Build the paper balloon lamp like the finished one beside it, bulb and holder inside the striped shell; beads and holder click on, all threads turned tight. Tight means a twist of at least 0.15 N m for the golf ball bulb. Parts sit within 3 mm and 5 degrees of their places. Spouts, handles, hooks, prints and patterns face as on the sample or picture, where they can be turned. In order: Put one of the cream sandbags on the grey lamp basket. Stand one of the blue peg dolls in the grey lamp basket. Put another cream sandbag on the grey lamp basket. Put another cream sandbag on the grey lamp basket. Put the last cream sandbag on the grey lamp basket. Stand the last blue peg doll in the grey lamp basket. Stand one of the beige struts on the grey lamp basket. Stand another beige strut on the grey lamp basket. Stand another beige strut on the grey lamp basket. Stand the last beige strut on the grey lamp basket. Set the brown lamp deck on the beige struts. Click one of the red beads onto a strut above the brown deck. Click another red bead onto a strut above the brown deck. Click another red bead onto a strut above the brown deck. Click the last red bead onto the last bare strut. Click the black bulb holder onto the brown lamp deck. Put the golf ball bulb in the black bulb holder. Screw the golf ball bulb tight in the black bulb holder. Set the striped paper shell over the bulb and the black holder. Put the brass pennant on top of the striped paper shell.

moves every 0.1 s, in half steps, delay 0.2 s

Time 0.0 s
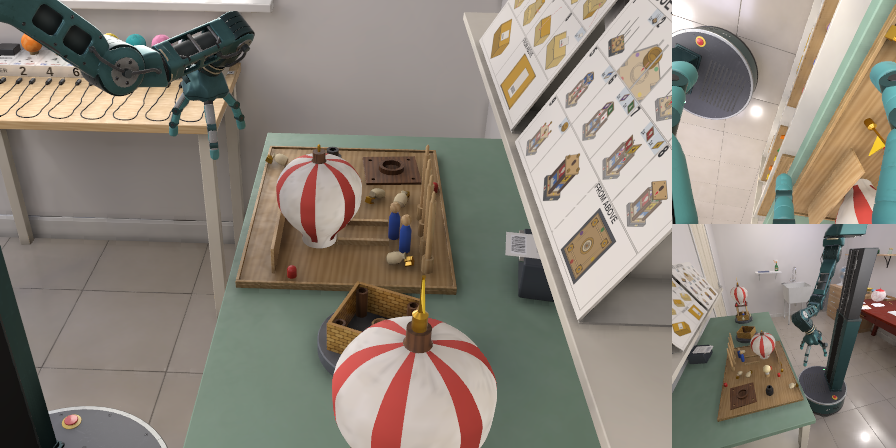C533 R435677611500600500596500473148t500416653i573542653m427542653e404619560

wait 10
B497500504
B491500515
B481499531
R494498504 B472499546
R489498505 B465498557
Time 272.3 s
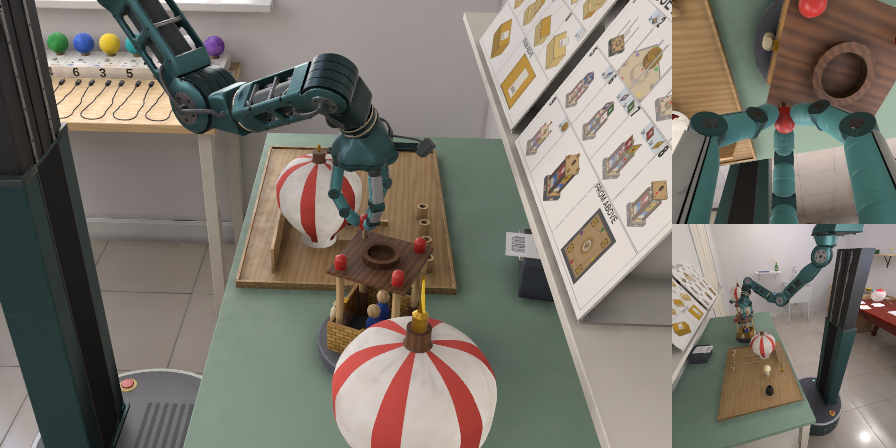C533 R513654494504599491435495424012t500486652i513508651m488507652e450619524

hold
R500504498
R500508498
R500510498
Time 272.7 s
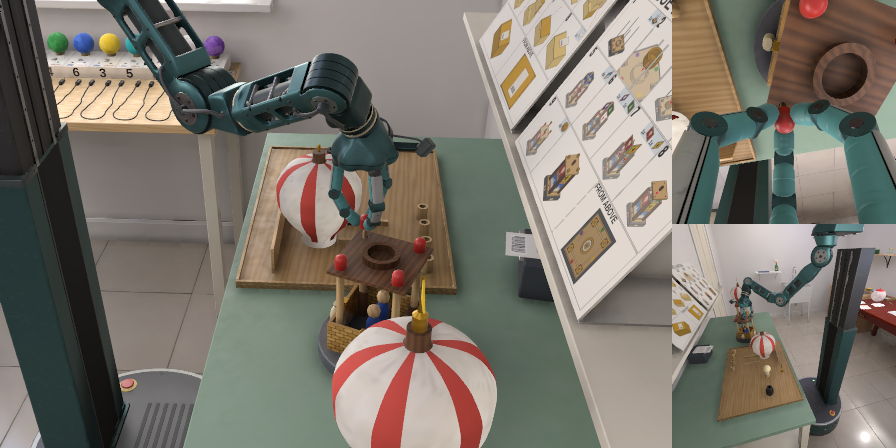C533 R513654494504599491435495424012t500486652i513508651m488507652e450619524

R500510500
R500510500
R500510500
R500510500
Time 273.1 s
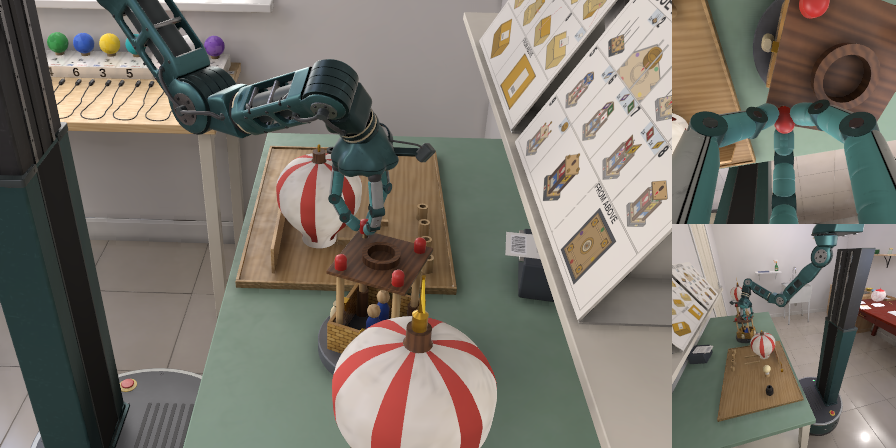C533 R513657494504599491435495424012t500486652i513508651m488507652e450619524

R500510500
hold
hold
Rt500507497i491495495m510493494
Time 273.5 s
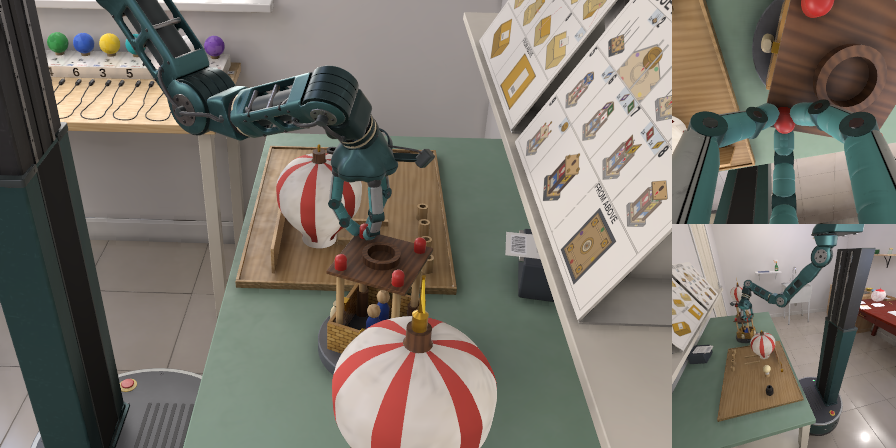C533 R513659494504599491435495424012t500486652i513508651m488507652e449620524

Rt500502499i497498498m504498498
Rt500499500i501500500m499500500
Rt500499500i501501500
Rt500498500i501501500m499501500
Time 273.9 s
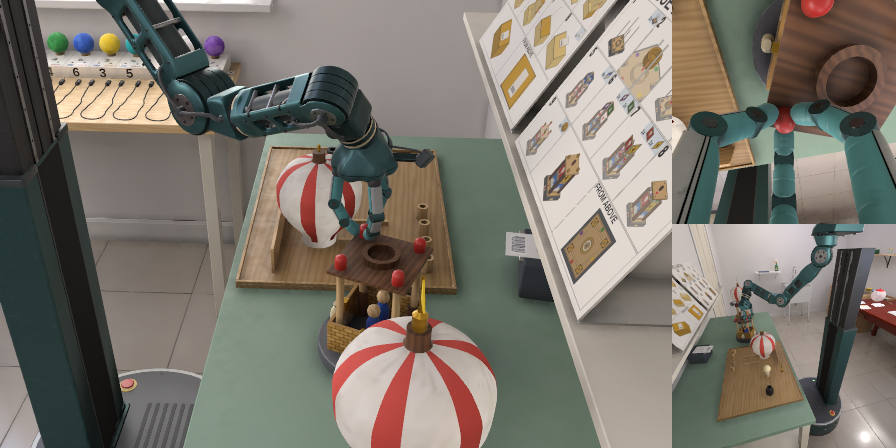C533 R513659494504599491435495424014t500485652i514508652m487507652e449620524

Rt500498500i502501500m498501500
Rt500497500i502501500m498501500
Rt500498500
Rm497502500
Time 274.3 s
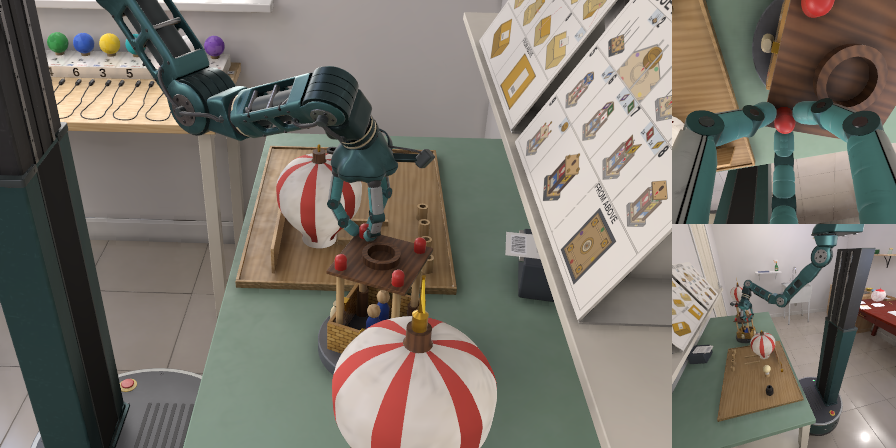C533 R513659494504599491435495424020t500481652i517510652m485509652e449620524

Rt500499500
R500498500t500499500
R502488500504502502500
R502476498508502504500t500499500
R500476496512500506500
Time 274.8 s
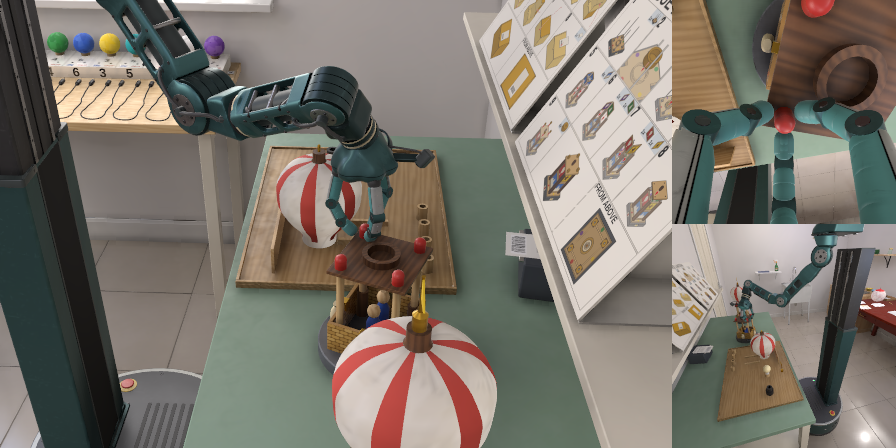C533 R513658494503600492435496424023t500480652i517510652m483510652e450619524

R500484498514500506500
hold
hold
R500500500
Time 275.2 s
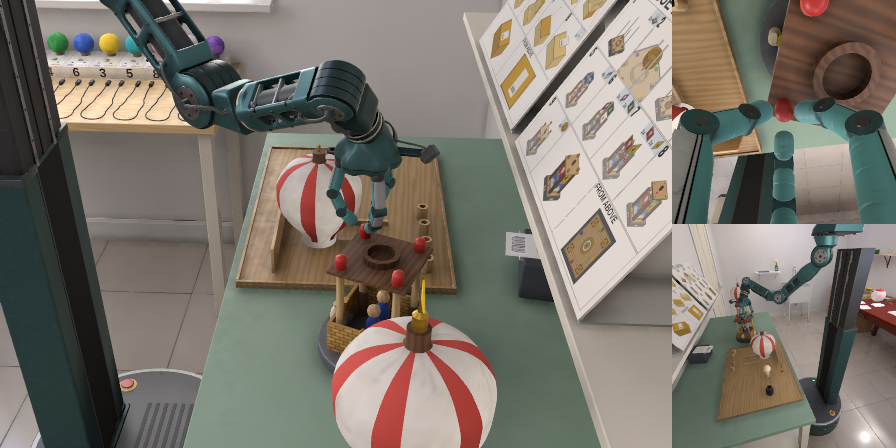C533 R513654493500600499435499424023t500480652i517510652m482510652e452615521

Rt500504500i497498500m504498500
hold
Rt500504500m504498500
Rt500504501i497498501m504497500
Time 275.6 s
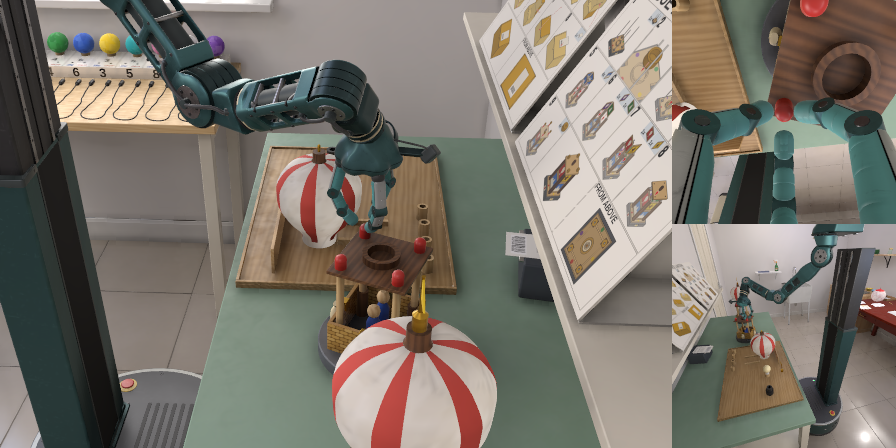C533 R513654493500600499435499424018t500483652i515509652m485509653e452615520

Rt500504501i497498501m504497500
Rt500505500i496498500m504497500
Rt500506500i495497500m505497500
Rt500506500i495497500m505497500
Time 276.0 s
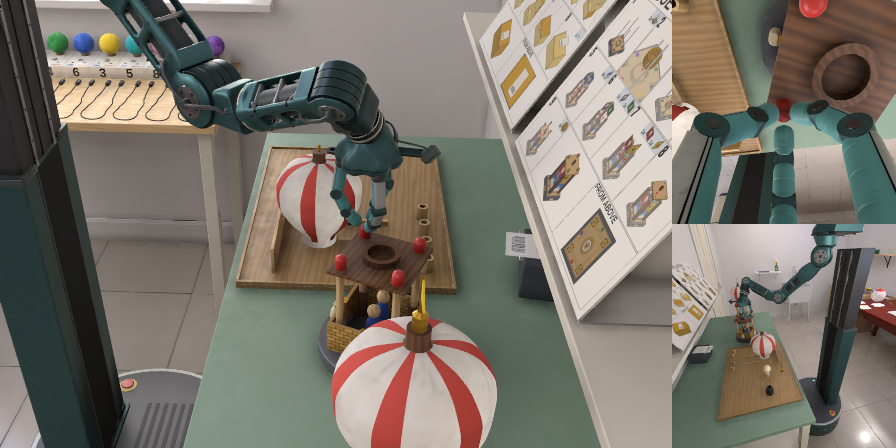C533 R513654493500600499435499424009t500487653i512507653m489506653e452615520

Rt500505500i495497500m505497500
Rt500505500i495497500m505497500
R500502500t500504498i496498498m504498498
R500508500t500507496i492496495m508495494
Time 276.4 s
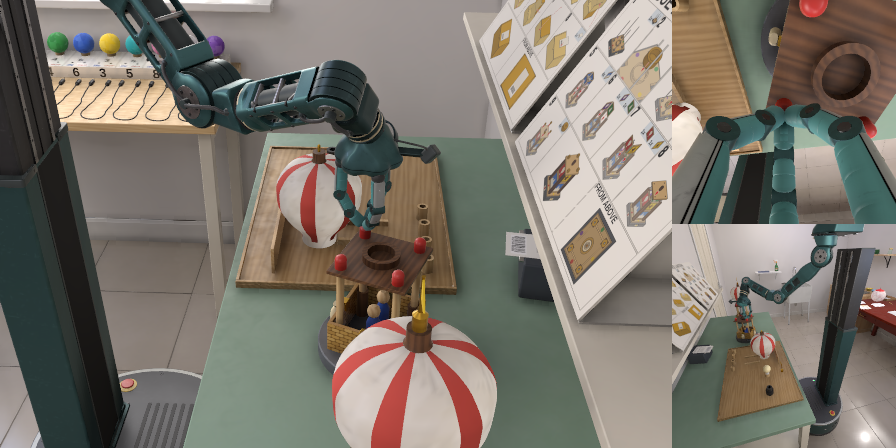C533 R513654493500600499435499424000t500492654i508505654m493504654e452615520

R500514500
R500518500
R500522502t500507496i491495494m509495494
R500526502502500502500i490494494m511494494
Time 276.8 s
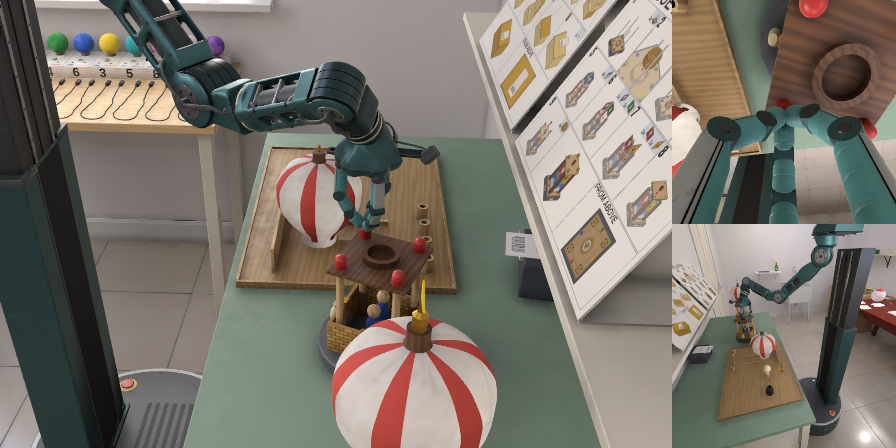C533 R513655493501600499435500424000t500493653i508505653m492504653e452615520

R498528502t500508495i489494493m512493493
R498528500t500509495i488493493m513493493
Rt500510495i487492492m514492492
Rt500512494i486492491m515491491
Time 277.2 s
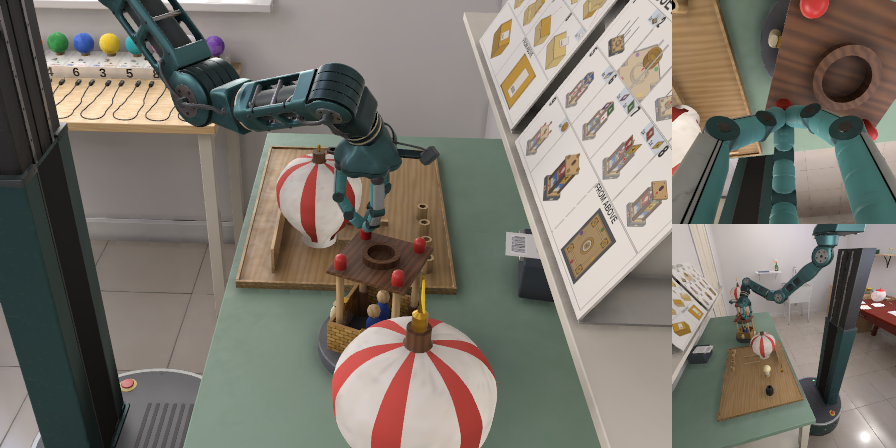C533 R513655493501600499435500424001t500493652i508505652m492504652e452615520

Ri485491490m516491490
R498516502t500513493i484490489m517490489
R498498502t500514493i483490489m518490489
R500474514t500515492i482489488m519489488
R500448538500500500500
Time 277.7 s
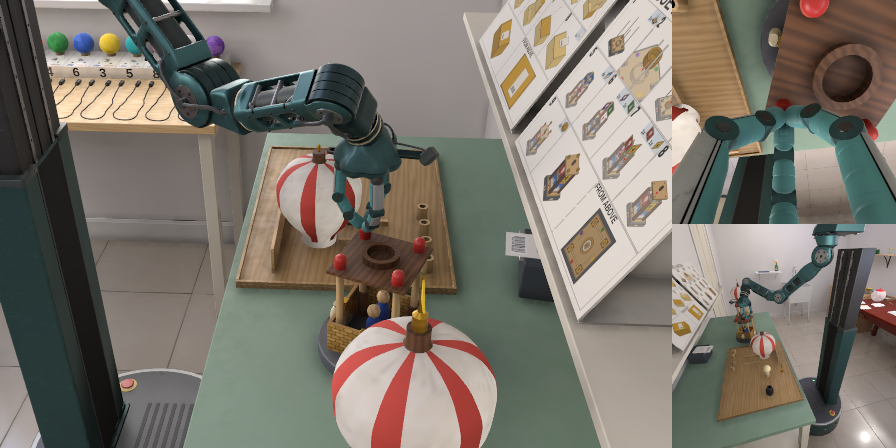C533 R513655493500600499435500424000t500493652i508505652m492504652e452615520

R493448570500498498500t500510493i486492490m514492490
R487468598498498496500t500497498i499500497m501499496
R487488610498500496500t500482500i514508500m486508500
R491498612t500478501i519511501m481511501
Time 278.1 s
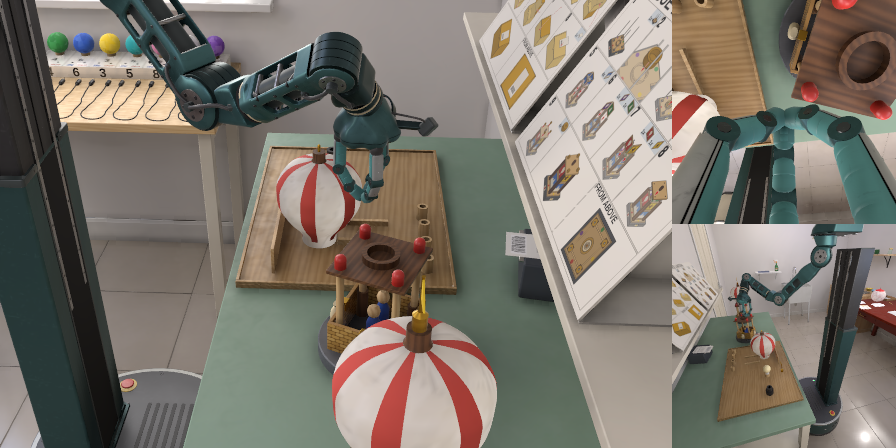C533 R512646507502600499435500424000t500493651i506504651m494504651e451619527

R493502612502500498500
R491502610
R489502610
R489500612502500502500
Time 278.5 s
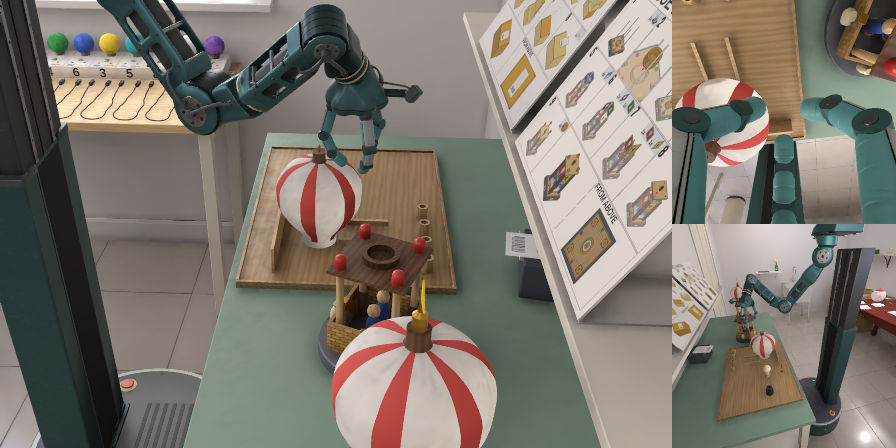C533 R510646529504600499435501424037t500472652i523513652m477513652e448626537

R491504612
R491510612502498502500
R491520610502498504500
R491528606
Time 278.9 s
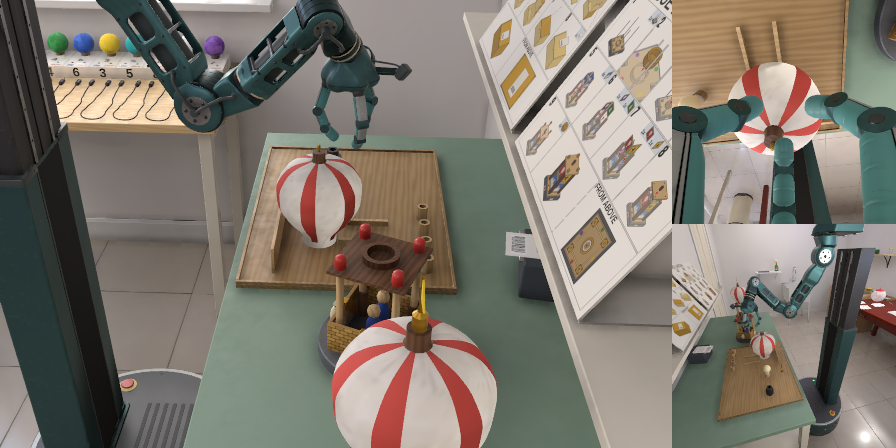C533 R508646553503600499435501424042t500471652i525515652m475515653e446630549

R491536604502500502500
R491544602
R491550600
R491552600500500500500
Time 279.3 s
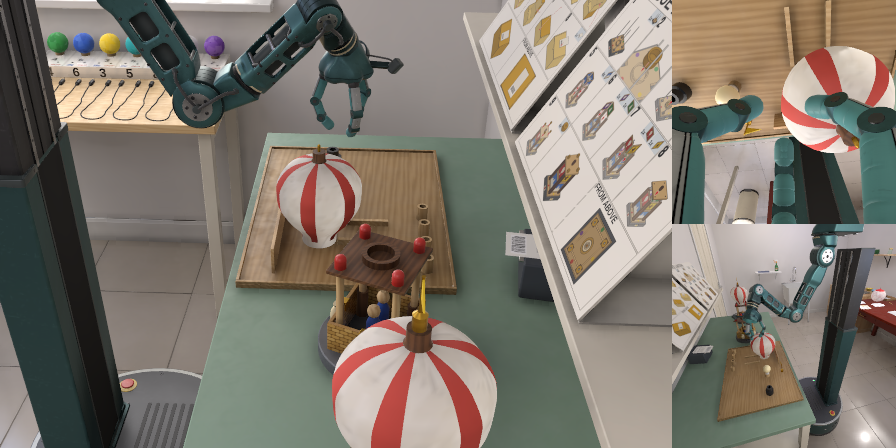C533 R506654579500600500436500423042t500471652i525515652m475515653e440634562

R491552598
R491552598
R491552598
R491550598
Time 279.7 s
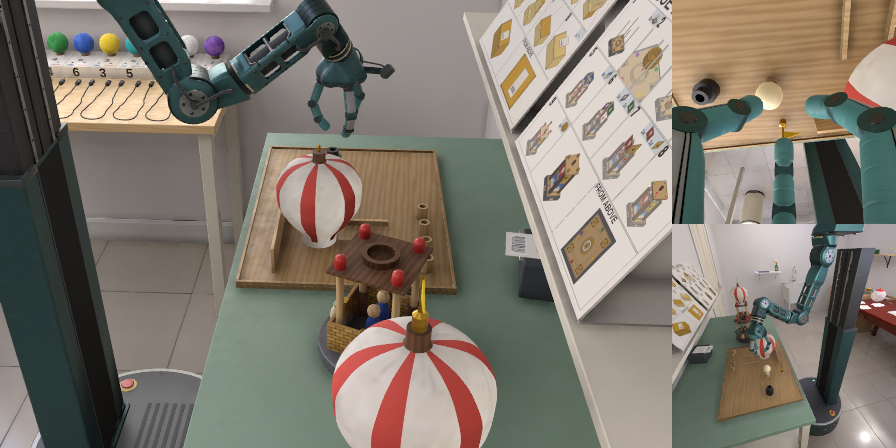C533 R504666601500600499436499423042t500471652i525515652m475515653e435635570

R493552596502498500500
R493554594
R493556582
R495556564
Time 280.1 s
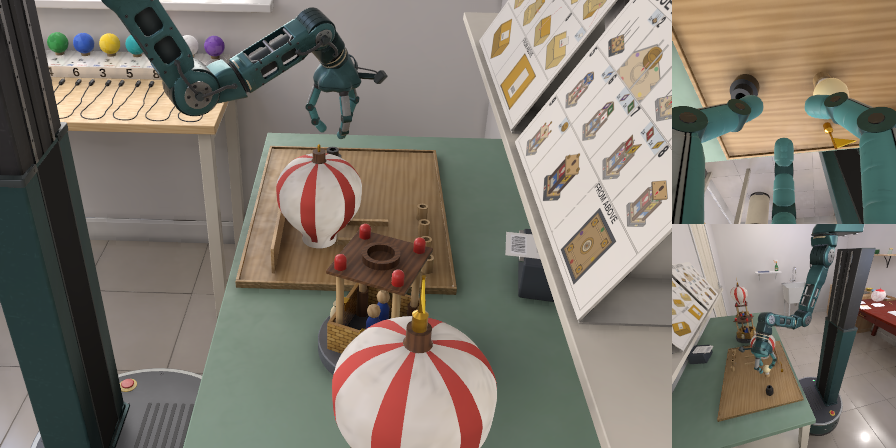C533 R502677622499600499436499423042t500471652i525515652m475515653e435634577

R498552542
R498540520
R500526506
hold
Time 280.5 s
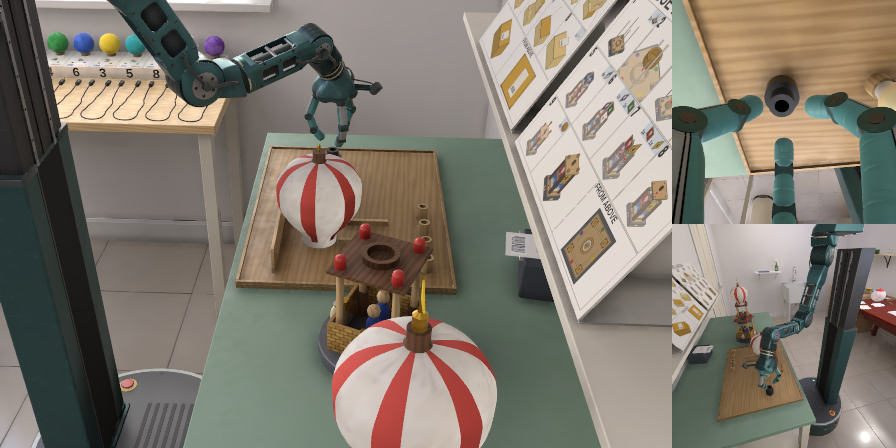C533 R501688632499600500436499423042t500471652i525515652m475515653e435633582

hold
hold
hold
R496514498t500502499i498499499m502499499
R494528498t500506498i493496497m508496497
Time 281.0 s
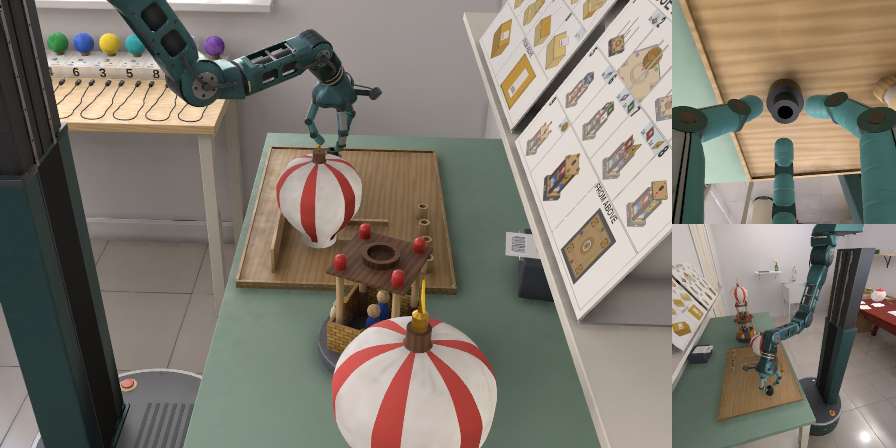C533 R501690632500600500436500423042t500471652i525515652m475515653e435633581

R496532498t500502499i498499499m502499499
R500526500t500505499i494496498m507496498
R500514500t500497502i503502502m497502502
R500504500
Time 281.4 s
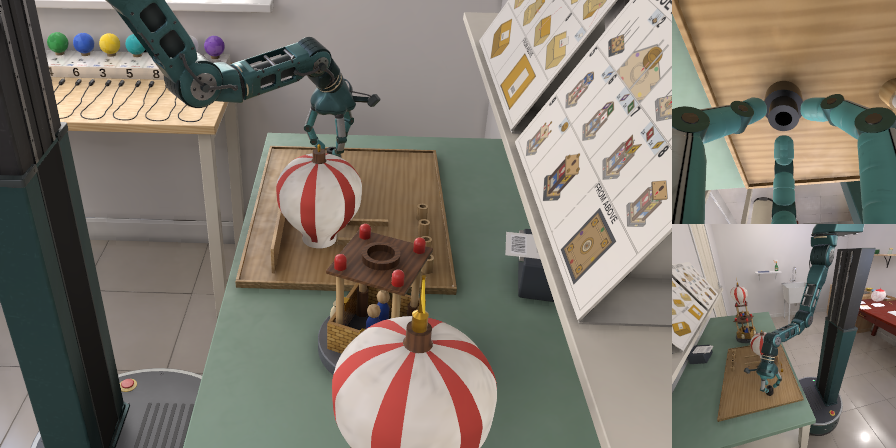C533 R500695632500600500436500423033t500474651i521512650m479512651e435633581

Rt500497501
Rt500503500i499500501m501499501
Rt500506500i496498500m504498500
Rm505497500
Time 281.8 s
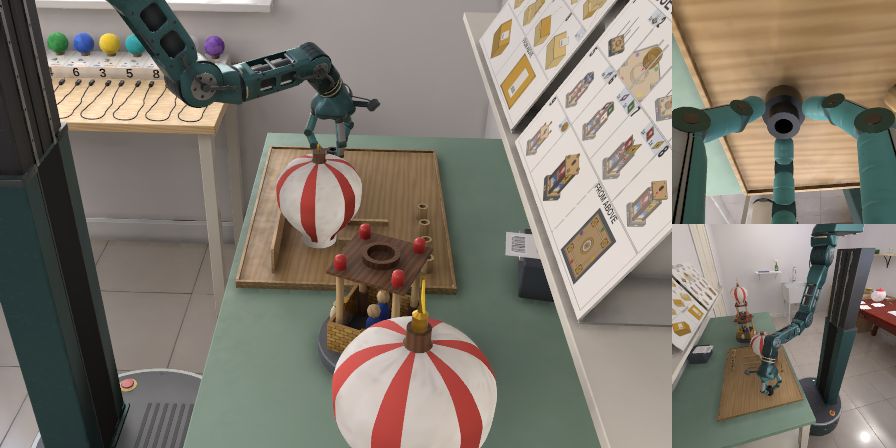C533 R500696632500600500436500423038t500472653i524514652m477513653e435633581

Rt500505500i496497500m505497500
Rt500505500i496498500m505497500
Rt500505500i496498500m505497500
Rt500501500i498499500m501499500
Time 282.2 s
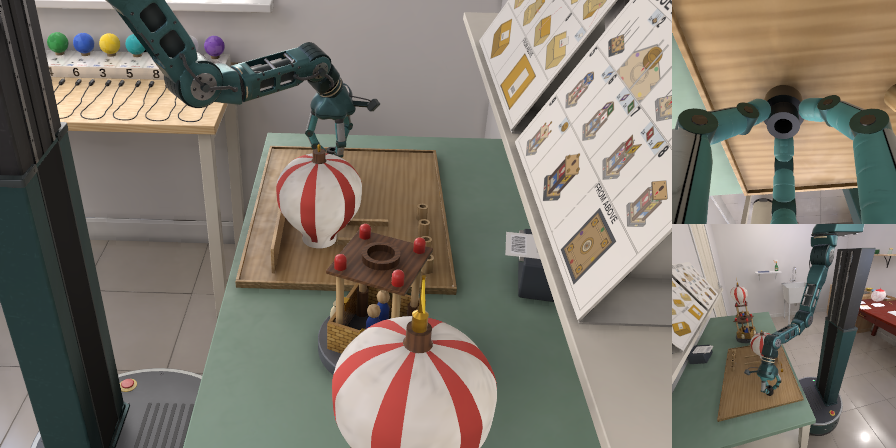C533 R500696632500600500436500423026t500479653i520511652m482511653e435633581

Rt500505497i494496497m507496496
Rt500510495i488493494m513492493
Rt500514493i483490491m518490490
Ri484491491
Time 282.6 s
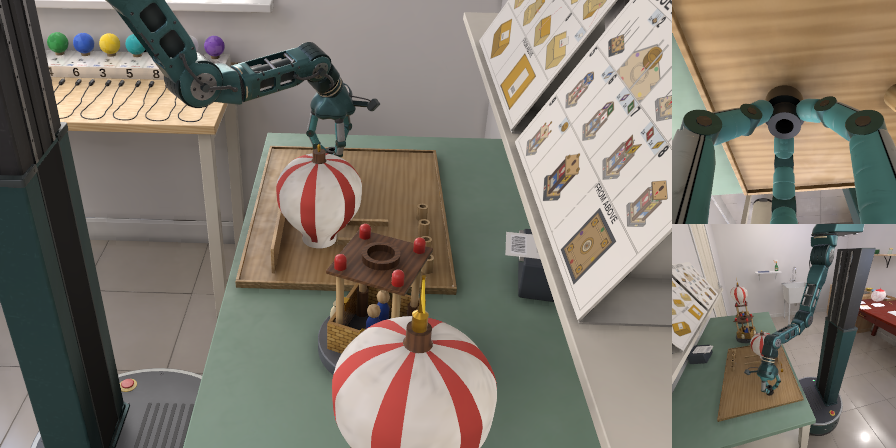C533 R500696632500600500436500423022t500481652i518510652m484509653e435633581

hold
hold
R500482498
R502462492
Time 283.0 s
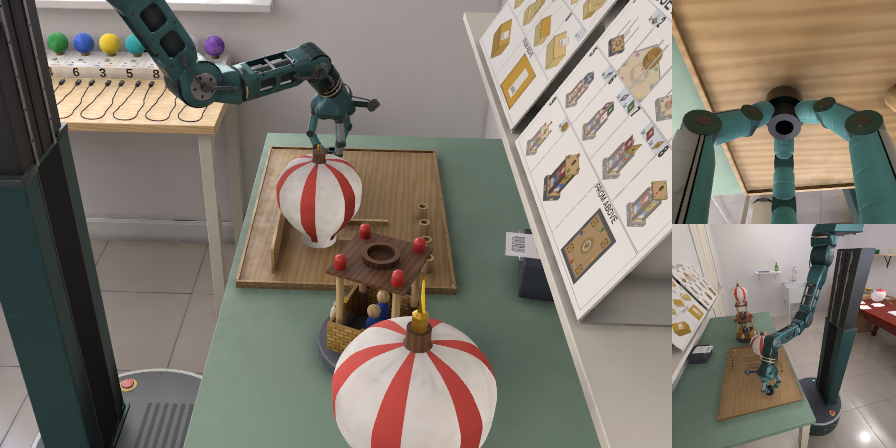C533 R500696632500600500436500423021t500482652i517510652m484509652e435633581

R504446470
R507436448
R509434428
R509438414
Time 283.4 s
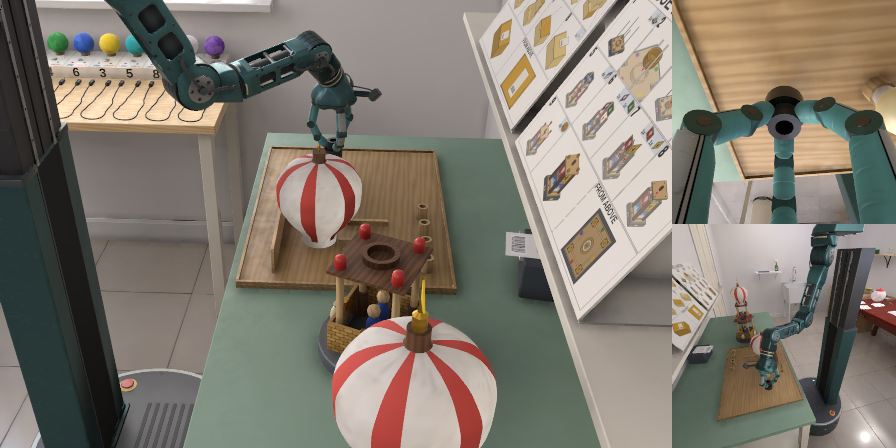C533 R501688627500600500436500423021t500482652i517510652m484509652e434634580

R509442408
R511444410
R513446410
R513444410498502500500
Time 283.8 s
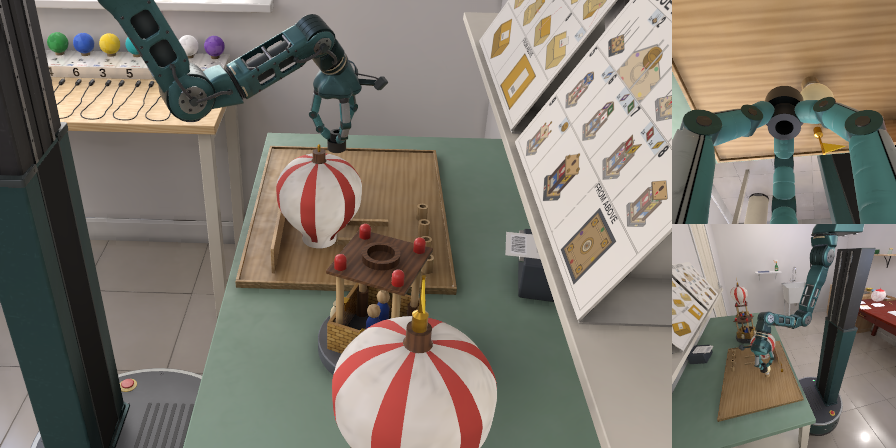C533 R503672607500600501436501423021t500482652i517510652m484509652e433636571

R511444408498502498500
R511444408500500498500
R511444408500500498500
R511444410500500496500
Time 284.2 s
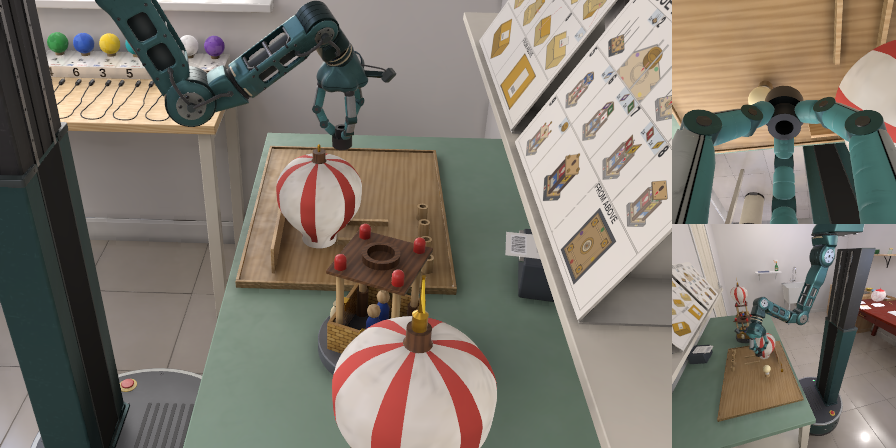C533 R506660587502600501436502423021t500482652i517510652m484509652e436635565

R511446410498500494500
R511448408498500494500
R511452406498500494500
R511460402498500494500
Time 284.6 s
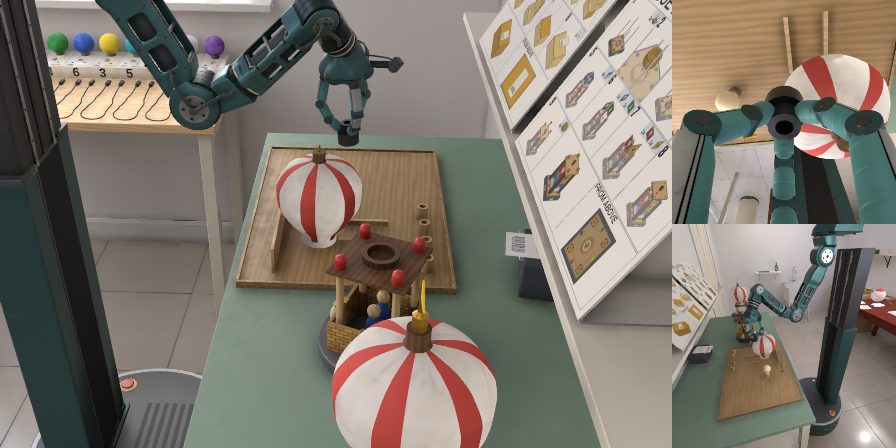C533 R508649567506600500436504423021t500482652i517510652m484509652e442633557

R511470398496502494500
R511480396496502496500
R513488396496500498500
R513496396496500498500
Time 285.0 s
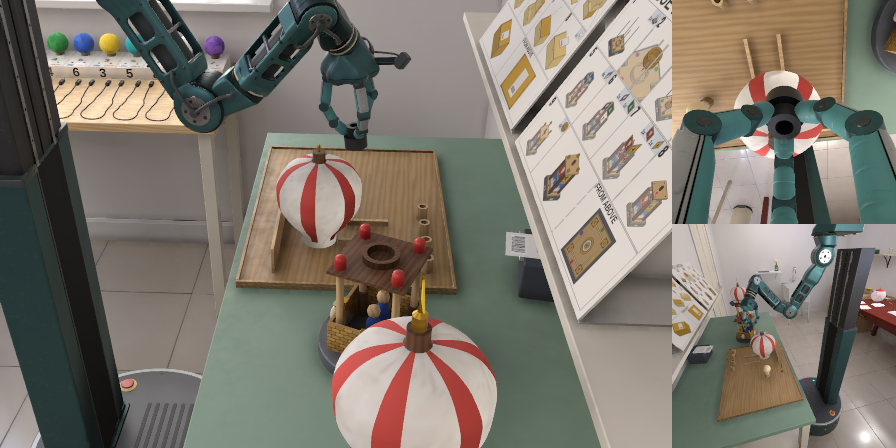C533 R510642547510599499436506424021t500482652i517510652m484509652e445630549

R513498396496500500500
R511500394
R513500394496502502500
R513500394498502504500
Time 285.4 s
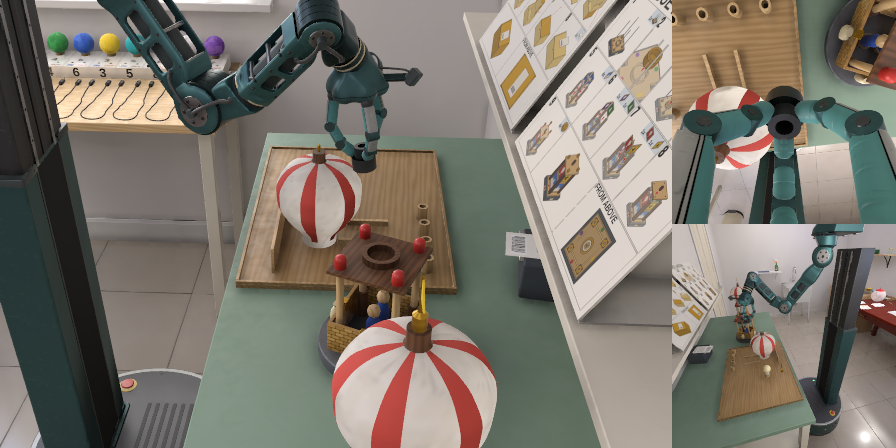C533 R513641524511599497436504423021t500482652i517510652m484509652e449626538

R513498394500500508500
R513498394502500510500
R513502396502500510500
R513508400504500508500
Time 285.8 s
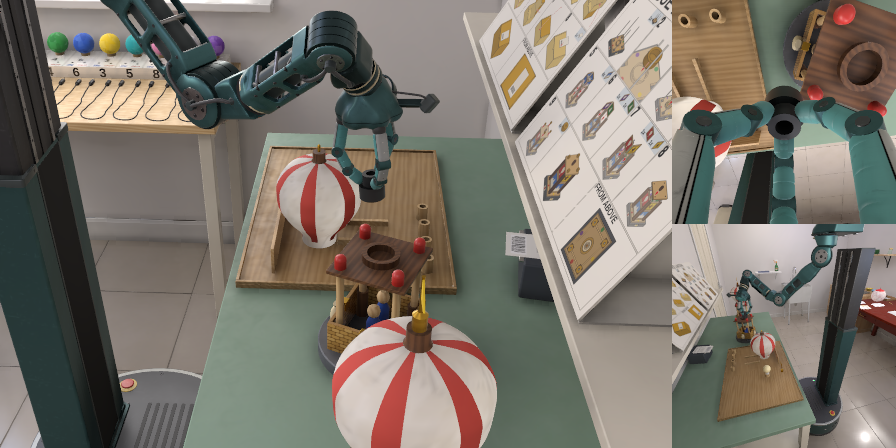C533 R516641501506600497435501424021t500482652i517510652m484509652e453617525

R511520420504500506500
R507530442
R502534468
R502530488
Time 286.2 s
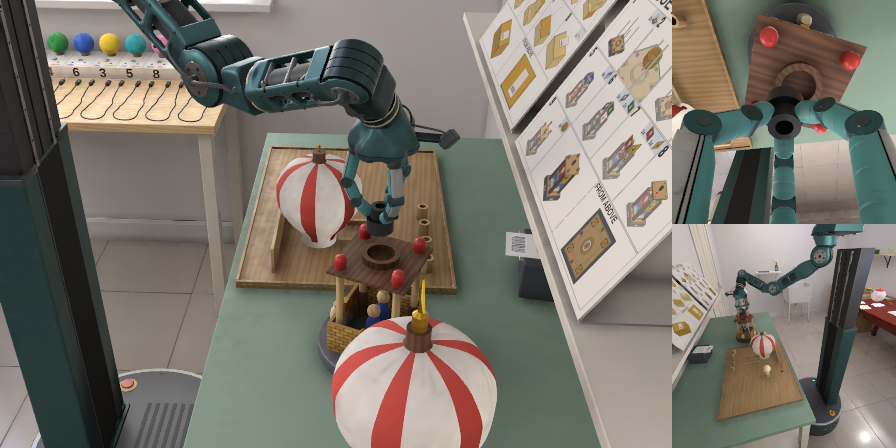C533 R518644482500600500435500424021t500482652i517510652m484509652e458602512

R500518498
hold
hold
R500502502
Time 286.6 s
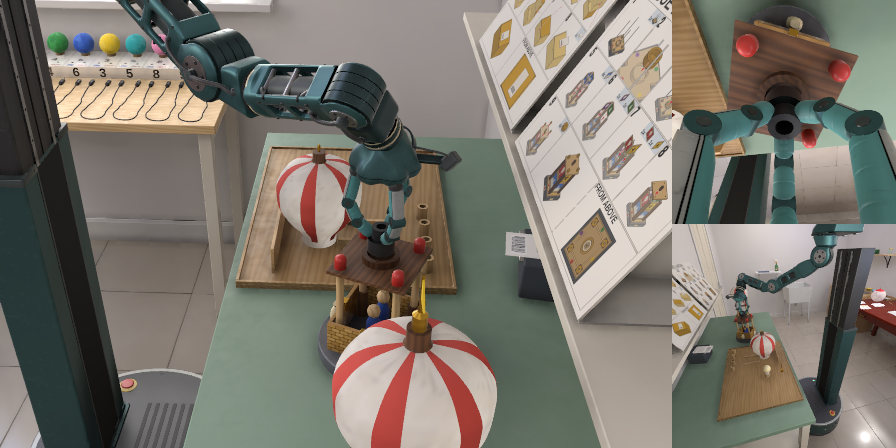C533 R518649478500600500435500424021t500482652i517510652m484509652e458599510

R502504502500500502500
R502506502t500512495m517489490
R502508500500500502500
R502508500
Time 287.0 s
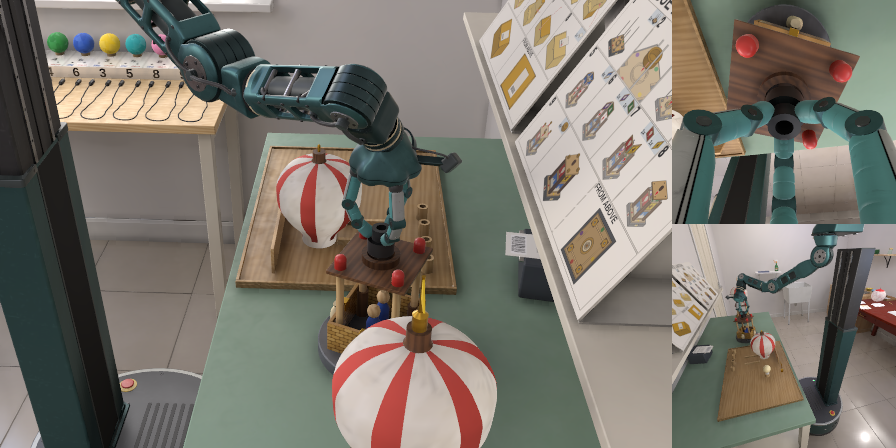C533 R518650479500600500435499424021t500482652i517510652m484509652e459599510

R500508500
R500508500
hold
Ri486492492m516489490
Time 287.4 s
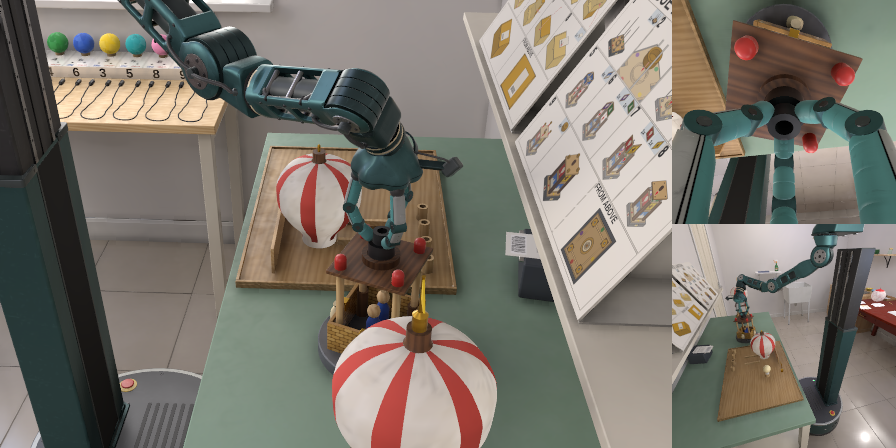C533 R519651479499600500435499424021t500482652i517510652m484509652e459598510

R500506500
hold
Rt500516492i481489489m521487487
R498510500t500528483i467481476m534479472
R500514500t500537473i458476460m543474456
R500518500m543474456
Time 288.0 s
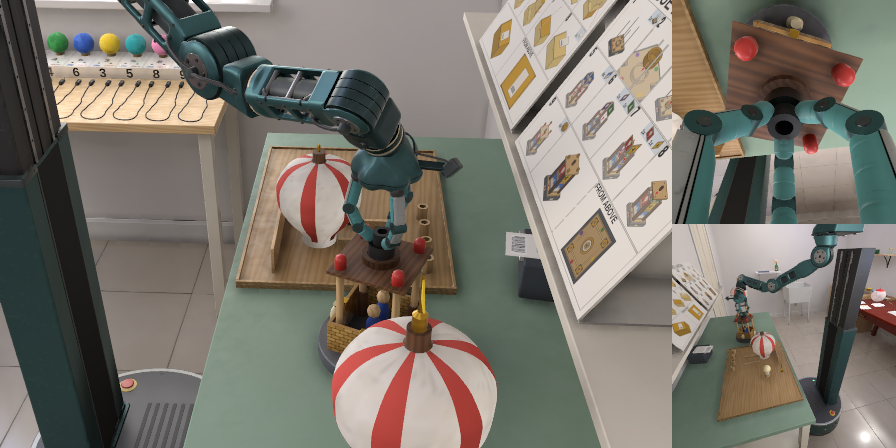C533 R519652479499600499435499424021t500482652i517510651m484509652e459598510

R500520500m543474456
R498526500t500535475i459477462m543474456
R498530500m543474456
R500532500
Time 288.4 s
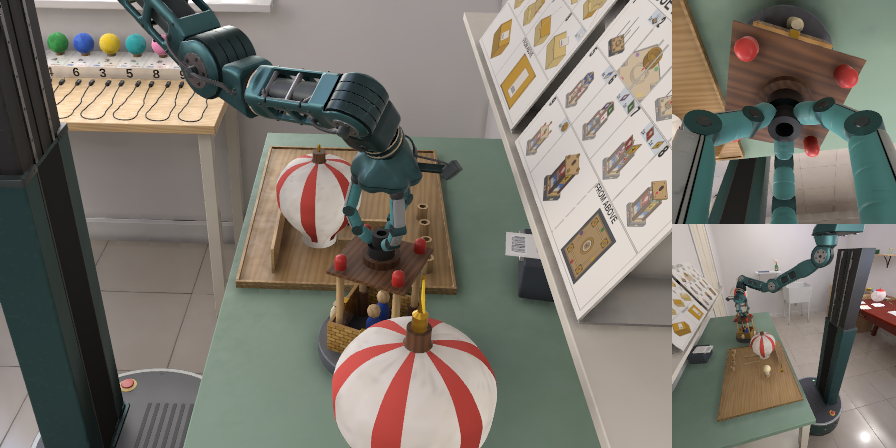C533 R519653479500600499435499424019t500483651i516509650m484509652e459598510

R500532500t500535474i459476460m543475457
hold
R498532500
hold
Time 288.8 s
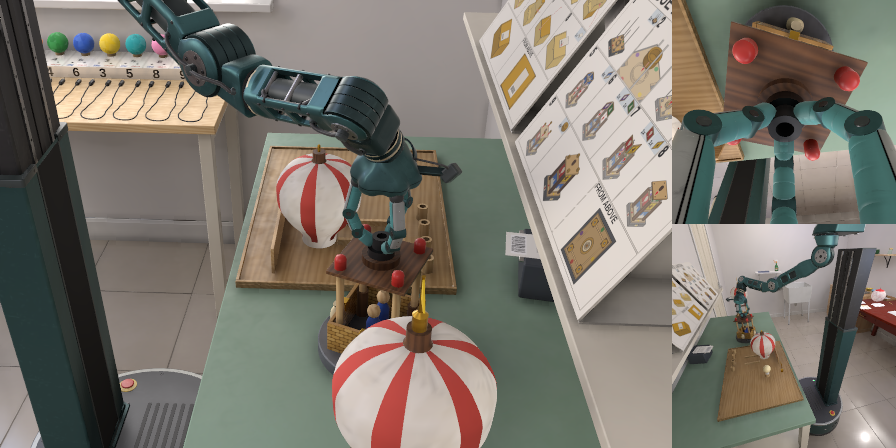C533 R519654479500600499435499424019t500483650i516509650m484509651e459597509

hold
R498514500
R498498500t500528483i466480473m536479472
R500496500t500510495i487492493m514492493
Rt500499500i500500501m501500500
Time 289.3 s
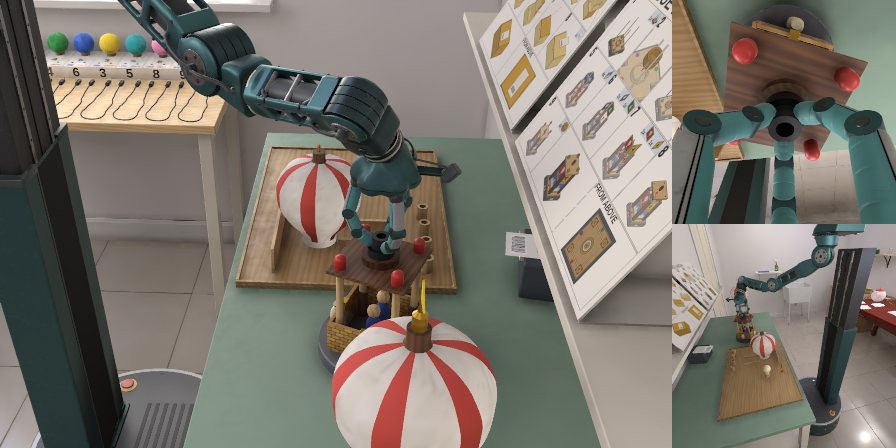C533 R518654479499600500435499424019t500483650i516509650m484509651e459598510

R498496502t500499500i501500500m499500500
Rt500499499i501501499m499500499
Rt500499499i501501499m499500499
Rt500496499i503502499m497502499
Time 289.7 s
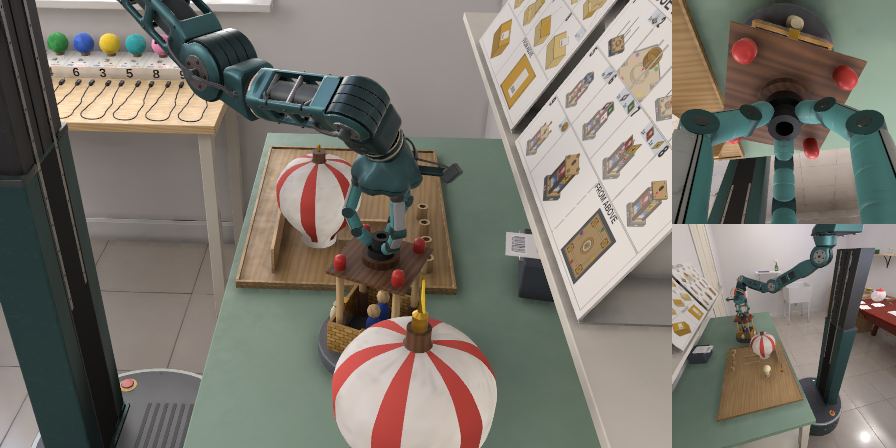C533 R518653479499600500435499424024t500481651i518510652m482511652e459599510

Rt500493501i505503501m495503500
hold
Rt500496502m497502501
hold
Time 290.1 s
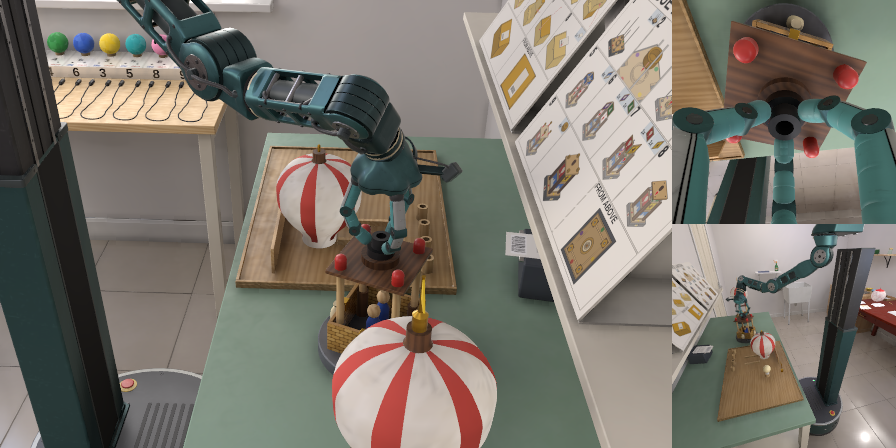C533 R519653479499600500435499424033t500476651i522512651m478513651e459599510

hold
hold
R502482500
R500460504
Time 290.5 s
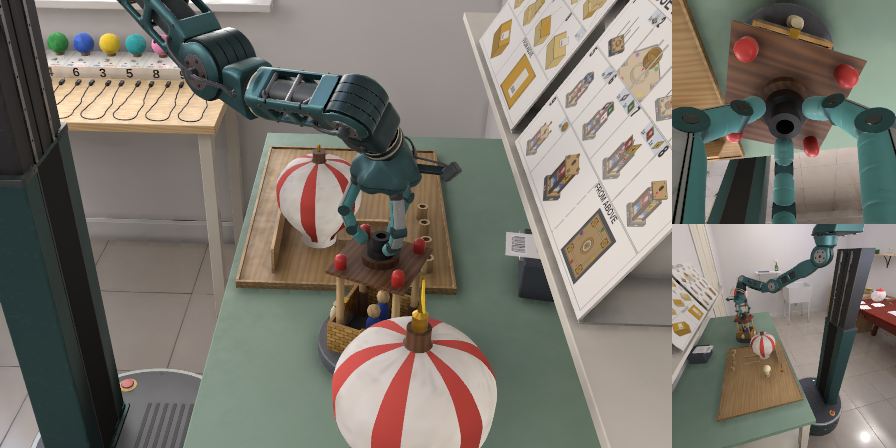C533 R518653479499600500435499424038t500473653i523513652m476514652e459599510

R496444524498500496500
R491440550496502492500t500497500i503501501m498501500
R487452574494502488500t500492500i507504501m493504500
R483468588490502484500t500490500i509505500m491505500
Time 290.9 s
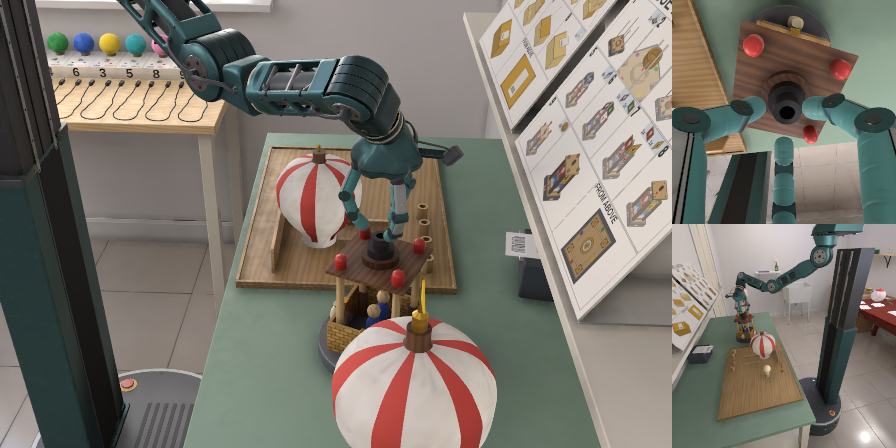C533 R518644482501600498435500424038t500473653i523513652m476514652e457604513

R481482598492500482500i507504500
R479488606496500484500
R479492610500502490500
R481496612502502494500
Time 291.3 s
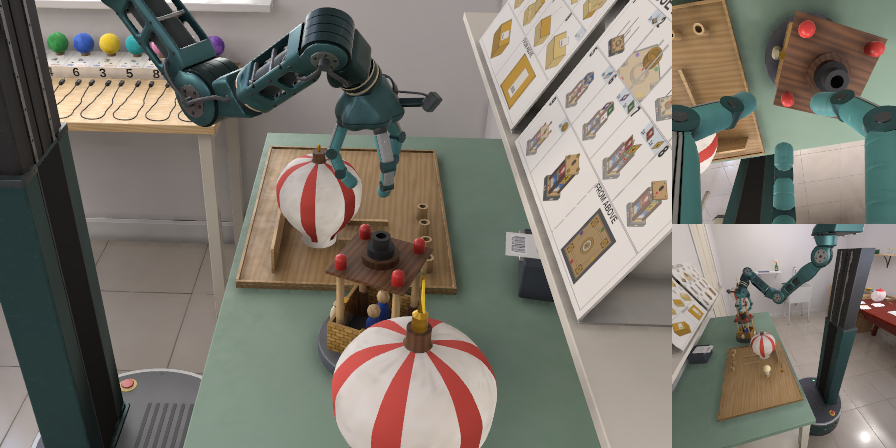C533 R515637501514599492435503424057t500463653i531518652m468518652e451620526

R483500612504502498500
R483504612506502500500
R483512610508502500500
R481522606508502502500
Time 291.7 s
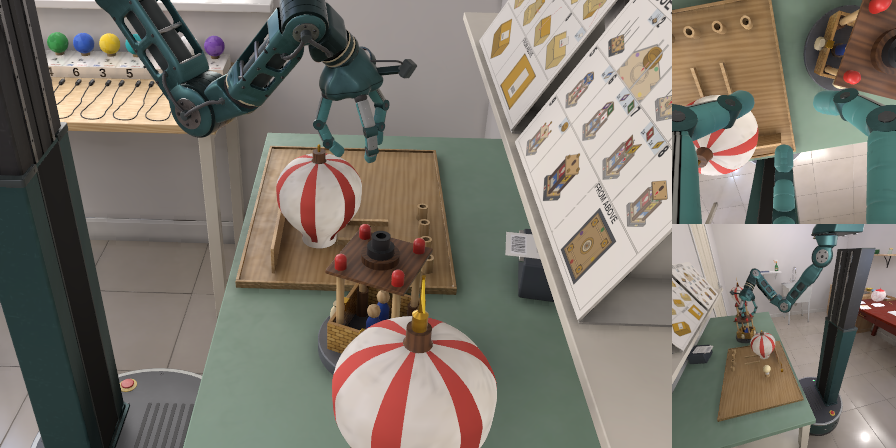C533 R511636525518598493434507426058t500463653i532519652m467519652e446628539

R483532604508502508500
R485542600508502512500
R485550598506502514500
R485556596504502514500
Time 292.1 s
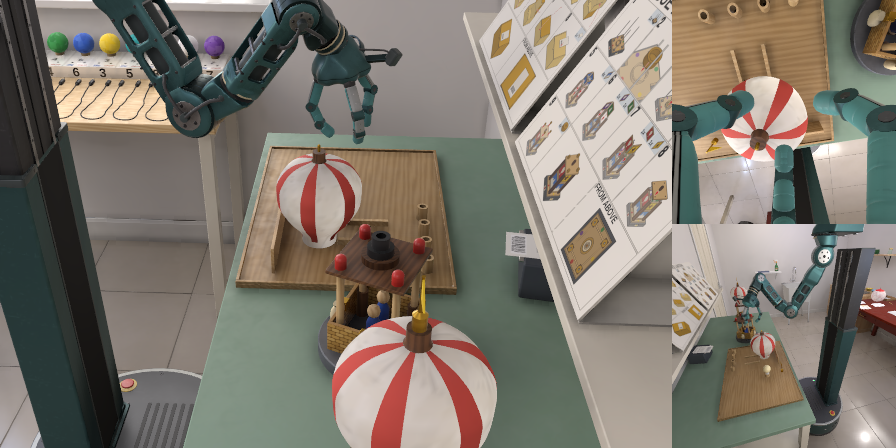C533 R507642549514599498432508427058t500463653i532519652m467519652e441633551

R485558596502502512500
R485558596502502510500
R485558594502502508500
R485558594500502506500
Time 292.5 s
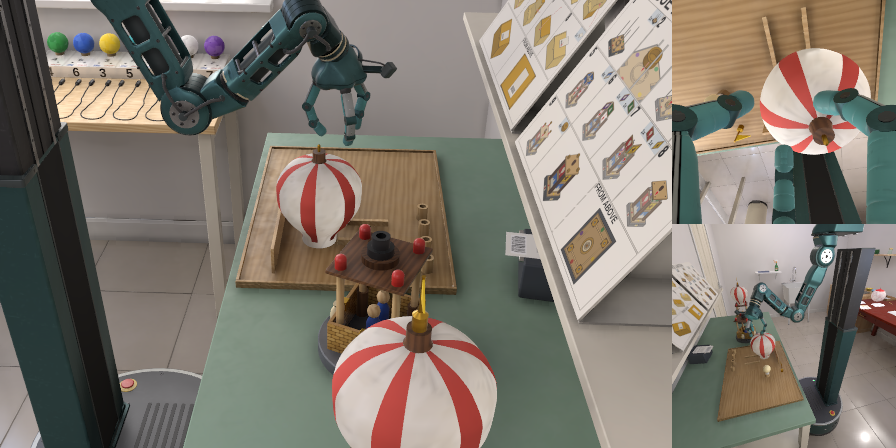C533 R504654570504600500430503428058t500463653i532519652m467519652e435636560

R485558592500502504500
R485562590
R485562578
R487560560
